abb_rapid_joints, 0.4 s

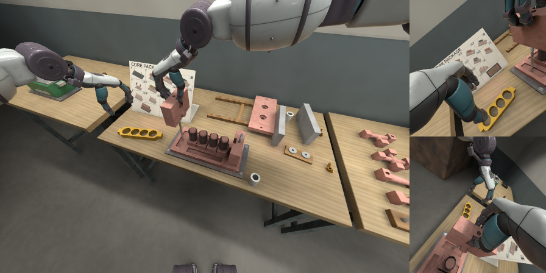R joints 136 27 -107 105 101 -43 5, 662 123 301, 1 -3 -100, 33 95 -2, 26, tips 22 34 153, 29 81 154, 5 81 155. L joints 133 75 -111 109 88 -46 7, 705 379 227, 0 0 -100, -88 47 0, 76, tips 21 -10 153, 30 -106 155, 6 -106 155. Torso joints 446. Base. Head 0 51. Camera 209 0 616, 63 0 -78, 0 -100 0
T_ROB_R: MoveAbsJ [136.0,26.9,-106.7,105.4,100.7,-42.7,5.3], vmax, fine, tool0;
T_ROB_R: g_MoveTo 26.0;
T_ROB_R: Set_thumb [21.7,34.4,153.2];
T_ROB_R: Set_index [29.3,80.7,154.3];
T_ROB_R: Set_middle [5.4,80.8,155.1];
T_ROB_L: MoveAbsJ [132.8,74.8,-111.4,109.1,87.9,-46.3,7.4], vmax, fine, tool0;
T_ROB_L: g_MoveTo 75.8;
T_ROB_L: Set_thumb [21.0,-9.9,153.2];
T_ROB_L: Set_index [30.0,-106.4,155.0];
T_ROB_L: Set_middle [6.0,-105.7,154.7];
Set_torso [446.1];
Set_base [0.0,0.0,0.0];
Set_head [0.0,51.1];

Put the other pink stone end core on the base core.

T_ROB_R: MoveAbsJ [135.6,26.9,-106.9,105.5,100.0,-42.5,5.5], vmax, fine, tool0;
T_ROB_R: g_MoveTo 11.3;
T_ROB_R: Set_thumb [24.3,62.6,144.2];
T_ROB_R: Set_index [29.4,63.6,149.1];
T_ROB_R: Set_middle [6.5,71.1,150.9];
T_ROB_L: MoveAbsJ [132.9,74.9,-111.4,109.2,87.8,-46.3,7.5], vmax, fine, tool0;
T_ROB_L: g_MoveTo 75.9;
T_ROB_L: Set_thumb [21.1,-10.3,153.2];
T_ROB_L: Set_index [30.0,-105.8,155.0];
T_ROB_L: Set_middle [6.0,-105.1,154.7];
Set_base [-0.1,-0.1,0.0];
